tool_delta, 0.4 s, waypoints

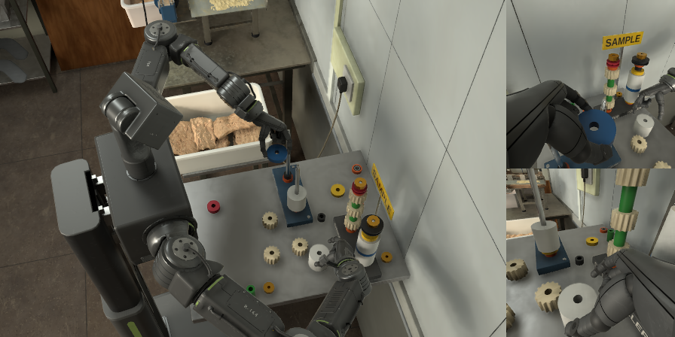R 138 1398 720, -54 77 32, 51 0 86, 47, tips 13 -1 104, 13 79 105, 5 37 62, -8 34 55, -18 32 50. L 15 1215 932, 8 78 -62, -99 0 -14, 33, tips 13 -8 104, 13 -70 105, 5 -37 53, -8 -35 47, -18 -35 42. Base. Camera 1476, -3 81 59, 100 4 0

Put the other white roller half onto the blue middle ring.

R499500500t500500500i500500500m500500500r500500500l500500500 L533454516513501483485t500484499i501516498m500500500r500499499l500500500 B500500500
